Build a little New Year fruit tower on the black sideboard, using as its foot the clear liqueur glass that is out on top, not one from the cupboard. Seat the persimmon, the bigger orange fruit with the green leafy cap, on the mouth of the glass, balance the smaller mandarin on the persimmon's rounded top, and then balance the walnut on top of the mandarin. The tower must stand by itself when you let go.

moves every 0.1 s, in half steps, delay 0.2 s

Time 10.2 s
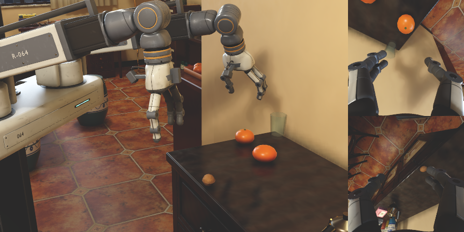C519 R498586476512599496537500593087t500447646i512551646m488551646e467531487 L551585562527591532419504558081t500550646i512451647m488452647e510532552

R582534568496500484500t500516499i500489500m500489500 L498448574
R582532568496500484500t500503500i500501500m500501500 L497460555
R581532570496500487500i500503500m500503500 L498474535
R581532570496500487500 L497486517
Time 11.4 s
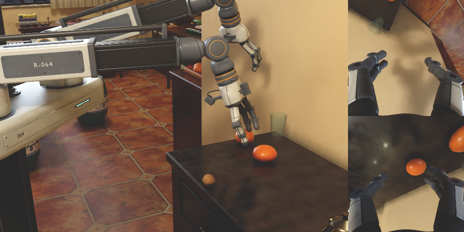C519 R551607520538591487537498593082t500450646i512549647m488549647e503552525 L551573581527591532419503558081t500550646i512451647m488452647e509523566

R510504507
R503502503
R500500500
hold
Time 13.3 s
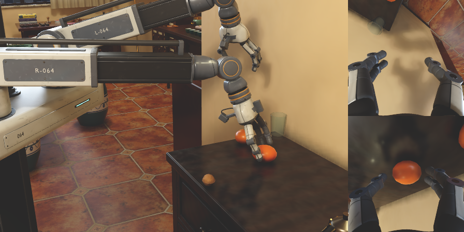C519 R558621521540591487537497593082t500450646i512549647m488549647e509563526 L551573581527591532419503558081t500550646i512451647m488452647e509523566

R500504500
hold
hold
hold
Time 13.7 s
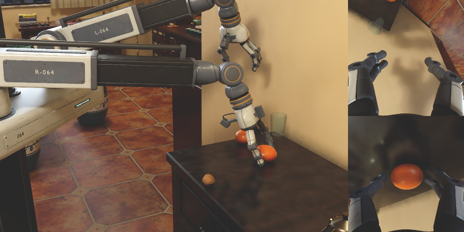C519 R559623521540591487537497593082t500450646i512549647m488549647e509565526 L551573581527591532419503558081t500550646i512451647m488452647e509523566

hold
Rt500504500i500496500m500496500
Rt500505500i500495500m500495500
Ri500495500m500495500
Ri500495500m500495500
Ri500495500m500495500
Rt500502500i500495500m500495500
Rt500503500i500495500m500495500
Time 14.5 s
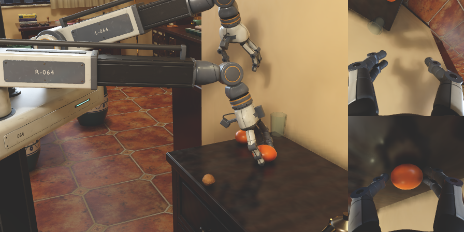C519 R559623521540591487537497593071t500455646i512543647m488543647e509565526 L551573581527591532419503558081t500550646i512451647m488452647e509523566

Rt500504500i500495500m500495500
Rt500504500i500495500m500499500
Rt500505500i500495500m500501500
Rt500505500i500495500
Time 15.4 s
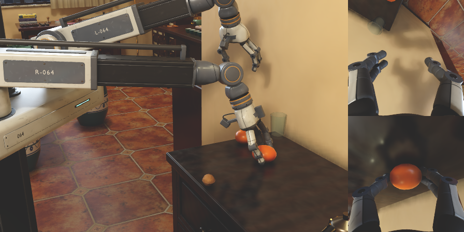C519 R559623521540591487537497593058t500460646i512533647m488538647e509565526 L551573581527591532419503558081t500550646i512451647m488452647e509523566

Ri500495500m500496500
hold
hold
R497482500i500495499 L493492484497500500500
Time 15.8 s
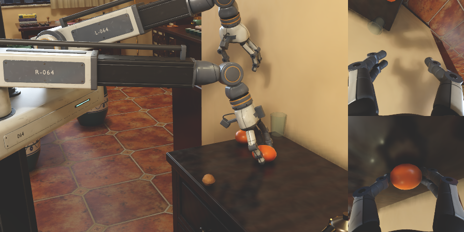C519 R559623521540591487537497593056t500462645i512533647m488537646e509565526 L551573581527591532419503558081t500550646i512451647m488452647e509523566

R496468498501500499500 L491490467493500501500
R492460497509498492500 L488488459483502505500
R487460495516494485500 L490490460473504507500
R483458494522492479500 L489490463466504508500
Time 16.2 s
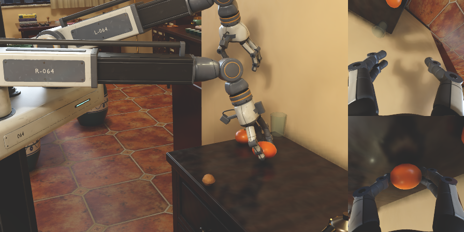C519 R559618521542590489536494593055t500462645i512533647m488536647e507561524 L549571575526593527419506559081t500550646i512451647m488452647e509521564

R482456493525492476500 L491490464464504509500
R479456492529490475500 L491492464463504511500
R479460492529490475500 L492492466463504511500
R479462492532490475500 L492492469463504511500
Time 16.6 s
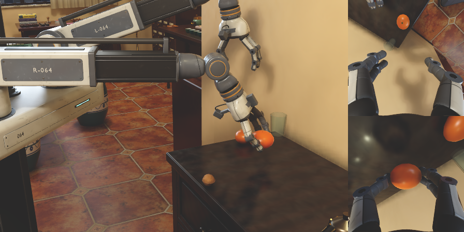C519 R556610520556582508528472592055t500462645i512533647m488536647e496558514 L548570567520598502420515558081t500550646i512451647m488452647e511518569

R479464495532490475500 L494492470463504511500
R479464492530490477500 L494492470463504511500
R479466492532490478500 L494492470463502511500
R480466494533490477500 L492492472464502512500
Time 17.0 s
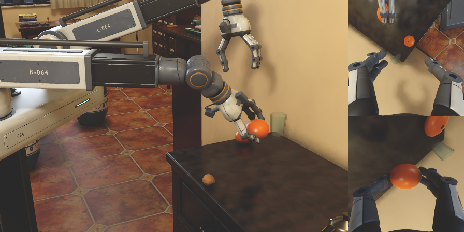C519 R552602519568567529514449585055t500462645i512533647m488536647e485559503 L547569559512596475420524555081t500550646i512451647m488452647e515517576

R482466495533490477500 L492490472464504512500
R483466494533490479500 L495490472464504512500
R483464494533490479500 L495490472464504512500
R483464494534490478500 L494492470464504512500
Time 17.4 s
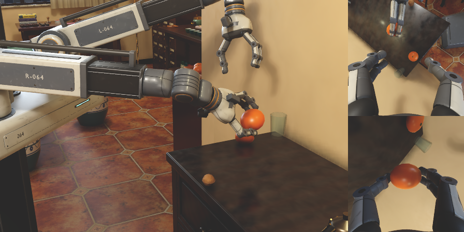C519 R548595518574547547499429571055t500462645i512532647m488536647e478564493 L546567553503587451419531549081t500550646i512451647m488452647e518521583

R482464495536490480500 L494490470464504512500
R482462495534490481500 L492492469464504512500
R483462494534490481500 L492494469464504512500
R483460494536490482500 L492496466464502512500
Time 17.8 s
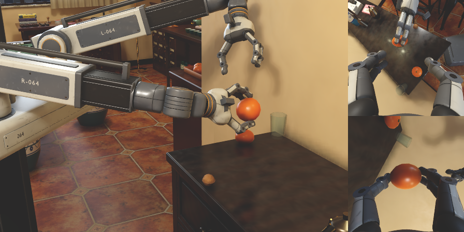C519 R546589517576525560486417553055t500462645i512532647m488536647e475568487 L545566547496573432417535544081t500550646i512451647m488452647e522525587

R483460494536490482500 L492498463464502512500
R480458497534490484500 L492502463466504513500
R480460497533490485500 L492504466470504512500
R486468497526492489500 L493504473477502508500
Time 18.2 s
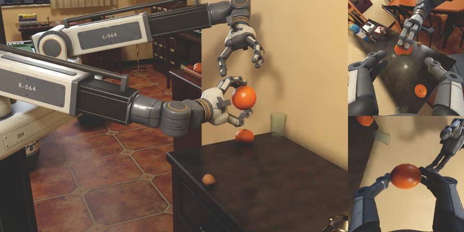C519 R542580516572497569470408527055t500462645i512532647m488536647e473576481 L543565538488550414414538535081t500550646i512451647m488452647e525537589

R489478497517496492500 L495504483486502505500
R492484500510498496500 L495502491491500503500
R493490501 L496500496496500501500
R496494501501498499500 L497498497
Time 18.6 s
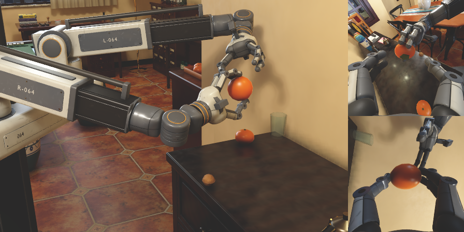C519 R540575515569483570464408512055t500462645i512532647m488536647e473579479 L543567533484539409413538531081t500550646i512451647m488452647e526544588

hold
R497496500 L497498500
hold
hold
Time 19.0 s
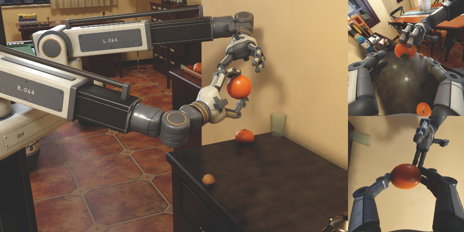C519 R539574515569482570463408512055t500462645i512532647m488536647e473579479 L542567533484538409413538531081t500550646i512451647m488452647e526544588

hold
L496504484
L495512469
L492516460
L490516457
L491516456
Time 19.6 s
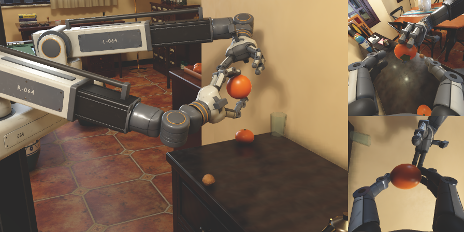C519 R539574515569482570463408512055t500462645i512532647m488536647e473579479 L542569529484538409413538531081t500550646i512451647m488452647e526546583

L491514459
L494510470
L493506481
L495502489
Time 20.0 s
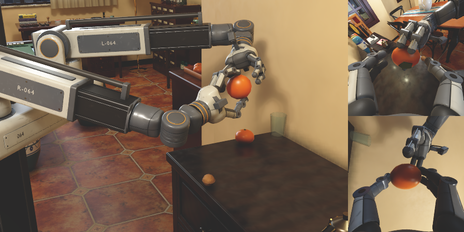C519 R539574515569482570463408512055t500462645i512532647m488536647e473579479 L541573520484538409413538531081t500550646i512451647m488452647e525549576

L496500493
hold
hold
L497498500
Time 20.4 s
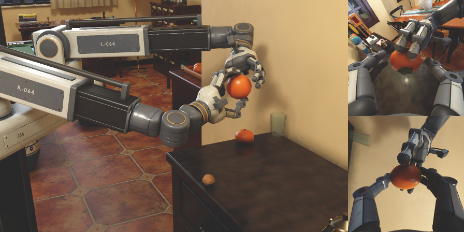C519 R539574515569482570463408512055t500462645i512532647m488536647e473579479 L540574517484538409413538531081t500550646i512451647m488452647e524550575

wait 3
Lt500494500i500504500m500504500
hold
Li500504500
Li500504500m500504500
Li500504500m500504500
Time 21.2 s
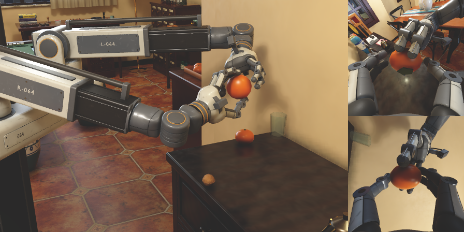C519 R539574515569482570463408512055t500462645i512532647m488536647e473579479 L540574517484538409413538531073t500545646i512454647m488455647e524550575

Lt500498500i500505500m500504500
Lt500496500i500505500m500505500
Lt500496500i500505500
Lt500495500i500505500m500505500
Lt500495500i500505500m500505500
Lt500495500i500505500m500505500
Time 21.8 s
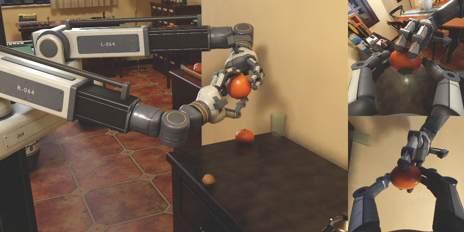C519 R539574515569482570463408512055t500462645i512532647m488536647e473579479 L540574517484538409413538531062t500540646i512461647m488461647e524550575

Lt500501500i500505500m500500499
Li500505500
Lt500497499i500501499m500503499
Lt500492499i500503499m500505499
hold
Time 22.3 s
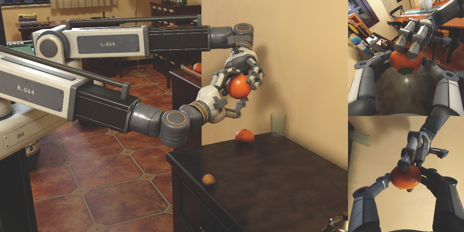C519 R539574515569482570463408512055t500462645i512532647m488536647e473579479 L540574517484538409413538531056t500538646i512466647m488464646e524550575

hold
Lm500505500
Li500504499
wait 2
Rt500503500i500498500m500498500
Rt500501500i500499500m500499500
Rt500498500i500501500m500502500
Rt500497500i500503500m500503500
Rt500496500i500504500m500504500
Rt500492500i500512500m500508500
Ri500512500m500508500
Rt500496500i500509500
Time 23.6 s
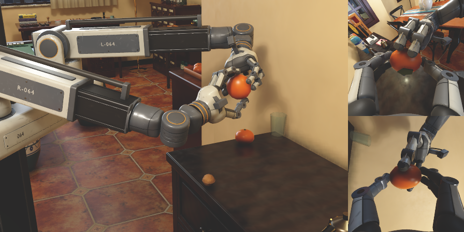C519 R539574515569482570463408512066t500457645i512538647m488541647e473579479 L540574517484538409413538531055t500538646i512467646m488464647e524550575

hold
hold
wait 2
R487498490499500501500t500497500i500502500m500503500
R479500481493500504500
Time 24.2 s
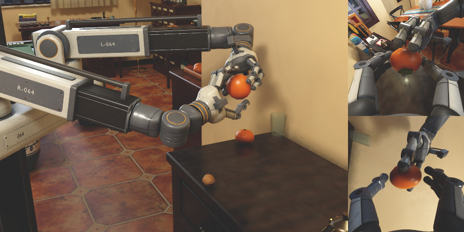C519 R539574515569482570463408512077t500453645i512547647m488546647e473579479 L540574517484538409413538531055t500537646i512467646m488464647e524550575

R479498481480498508500m500502500
R485496484471498514500
R488494487466498516500
R488492487464498518500
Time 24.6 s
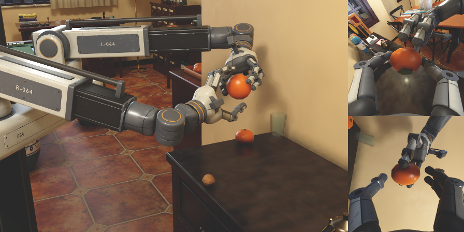C519 R536574512569491572467408520081t500450645i512548647m488549647e470573476 L540574517484538409413538531055t500537646i512467646m488464647e524550575

R489492488464498518500
R490492490464496518500
R490490490464496518500
R492488491466496516500
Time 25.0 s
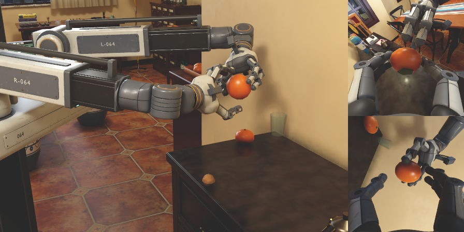C519 R534574510567515572477411540081t500450645i512548647m488549647e469562474 L540574517484538409413538531055t500537646i512467646m488464647e524550575

R493486493464498515500
R494484494463498516500
R496484496464498518500
R499484496464496518500
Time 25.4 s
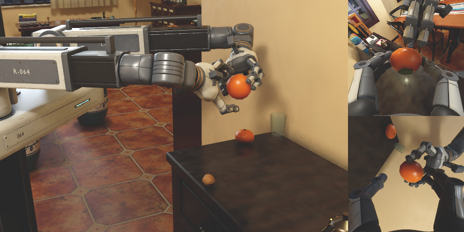C519 R533573507562545565487424564081t500450645i512548647m488549647e471545476 L540574517484538409413538531055t500537646i512467646m488464647e524550575

R500482497464496518500
R500480500464498518500
R501482501464498518500
R501482501464496518500
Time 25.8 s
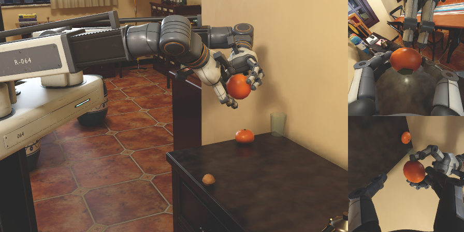C519 R533570506553568552494442581081t500450645i512548647m488549647e477531482 L540574517484538409413538531055t500537646i512467646m488464647e524550575

R503482500464496515500 Li500502500m500505499
R503482503464498515500
R500482503464498518500
R500482500464496518500
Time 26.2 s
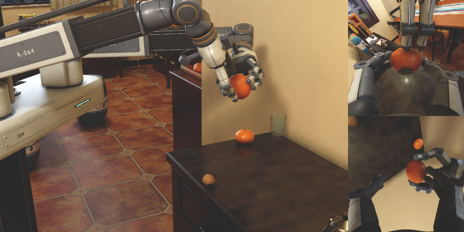C519 R533567506543584533498465594081t500450645i512548647m488549647e484521492 L540574517484538409413538531055t500537646i512467646m488464647e524550575

R499480499466496516500
R499482499467498515500
R500484500476498512500
R501488501483498508500
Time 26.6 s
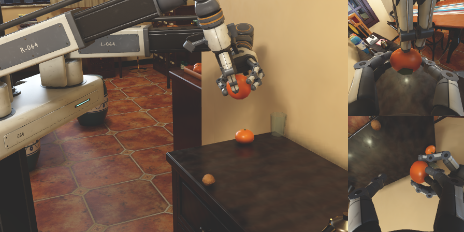C519 R533564505531595510499490599082t500450645i512548647m488549647e491513502 L540574517484538409413538531055t500537646i512467646m488464646e524550575

R500492500 L497496500
hold
hold
hold
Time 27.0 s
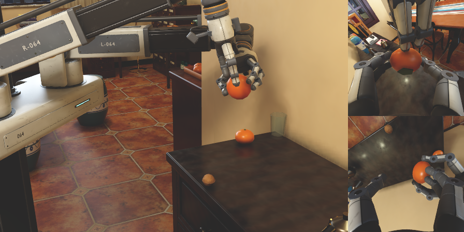C519 R534562505526597500498500600082t500450645i512548647m488549647e494511506 L540574517484538409413538531055t500537646i512467646m488464646e524550575

hold
hold
R496500501
hold
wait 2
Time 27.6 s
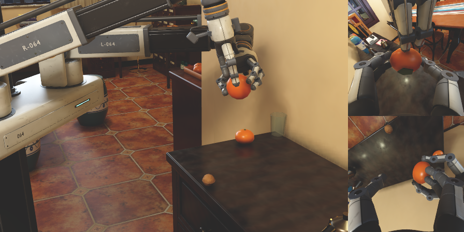C519 R534563505526597501498500600082t500450645i512548647m488549647e493512506 L540574517484538409413538531055t500537646i512467646m488464646e524550575

L505502509
L512510519
L519514526507504496500
L521514527517506492500
L522514529526508489500
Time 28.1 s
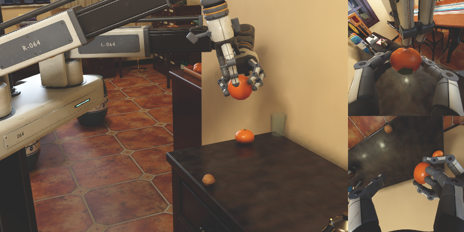C519 R534563505526597501498500600082t500450645i512548647m488549647e493512506 L542576520484539409413538532055t500537646i512467646m488464646e527551577

L522516532529510486500
L523516533530512485500
L522514534531512484500
L522512532533512482500
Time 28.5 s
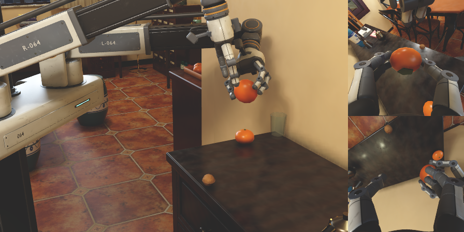C519 R534563505526597501498500600082t500450645i512548647m488549647e493512506 L548580527482556419419538544055t500537646i512467646m488464646e533546577

L522508529533512482500
L525506526532512481500
L525506526532512481500
L525506526530510479500
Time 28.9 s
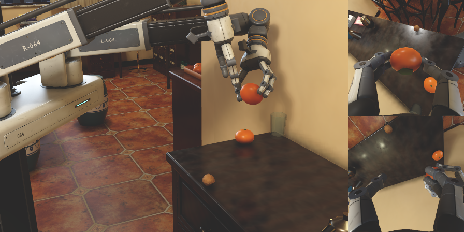C519 R534563505526597501498500600082t500450645i512548647m488549647e493512506 L552583533483573434427536558055t500537646i512467646m488464646e537540575

L524506525530510479500
L524508525529512478500
L525508523529512478500
L525508523529512478500
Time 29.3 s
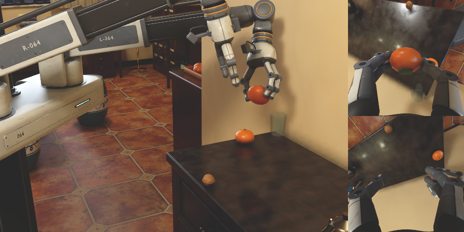C519 R534563505526597501498500600082t500450645i512548647m488549647e493512506 L559586540491589456439530573055t500537646i512467646m488464646e539534569

L525508523529512475500
L524508525529512475500
L524508525526512475500
L525510526526512475500
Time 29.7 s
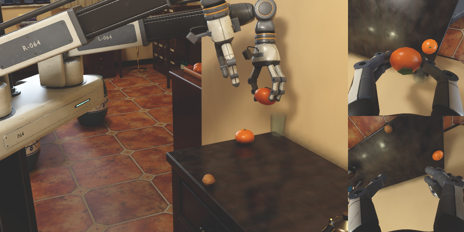C519 R534563505526597501498500600082t500450645i512548647m488549647e493512506 L565589545504597475450523584055t500537646i512467646m488464646e537533563

L526512527526510475500
L526512527525510474500
L528512526523512472500
L528514529523512472500
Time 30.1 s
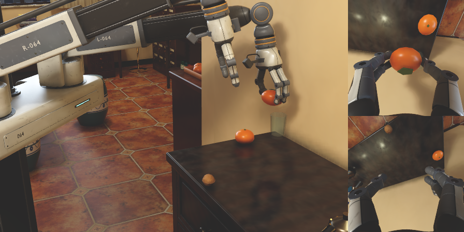C519 R534563505526597501498500600082t500450645i512548647m488549647e493512506 L571592551520598493461514591055t500537646i512467646m488464646e533536560

L526514527522510476500
L519508523516508482500
L514504514510504487500
L505502509504502493500
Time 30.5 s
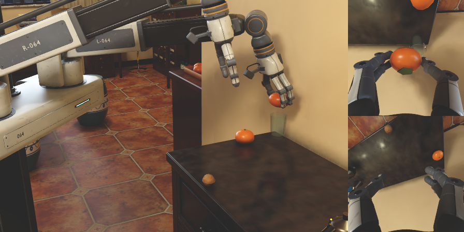C519 R534563505526597501498500600082t500450645i512548647m488549647e493512506 L578596557537593506471505595055t500537646i512467646m488464646e530541558

L501500504
L500496503501500499500
L499496501
hold
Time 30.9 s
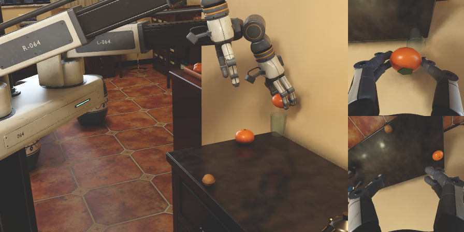C519 R534563505526597501498500600082t500450645i512548647m488549647e493512506 L580597559541591509473503596055t500537646i512467646m488464646e530543559

hold
hold
L494502517501500499500
L491512531
L491524531506500500500
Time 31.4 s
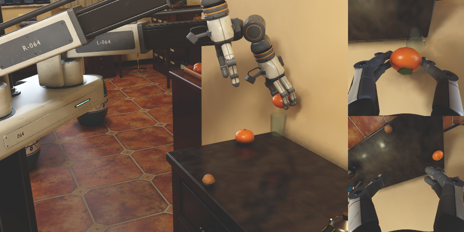C519 R534563505526597501498500600082t500450645i512548647m488549647e493512506 L580597560541591509472503596055t500537646i512466646m488464646e529543559

L494532520508500500500
L496528507507500499500
L496520501504500499500
L497510500
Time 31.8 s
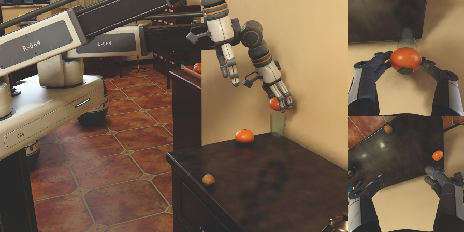C519 R534563505526597501498500600082t500450645i512548647m488549647e493512506 L579603565541590513472499596055t500537646i512466646m488464646e528549561

L497506500
hold
L497498500
hold
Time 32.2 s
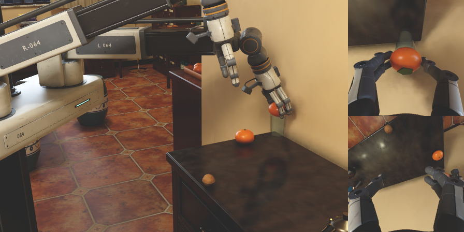C519 R534563505526597501498500600082t500450645i512548647m488549647e493512506 L579606565542590514472497596055t500537646i512466646m488464646e528551561

hold
Lt500497500i500501500m500502500
Lt500501500i500501500m500501500
Lt500502500i500498500m500499500
Lt500503500i500497500m500497500
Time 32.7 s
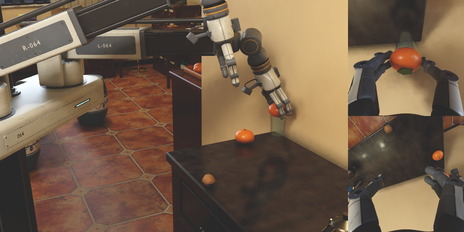C519 R534563505526597501498500600082t500450645i512548647m488549647e493512506 L579606565542590514472497596056t500538646i512466646m488464647e528551561

Lt500503500i500495500m500496500
Lt500507500i500491500m500492500
Lt500505500i500492500m500494500
hold
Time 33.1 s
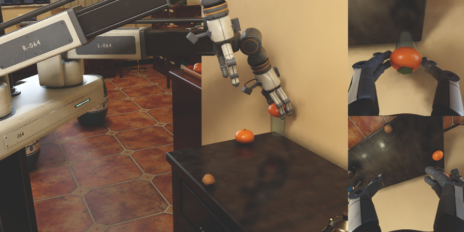C519 R534563505526597501498500600082t500450645i512548647m488549647e493512506 L579606565542590514472498596064t500542646i512461647m488459647e528551561

Lt500501500
hold
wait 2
L489480497t500504500i500495500m500496500
L475466491
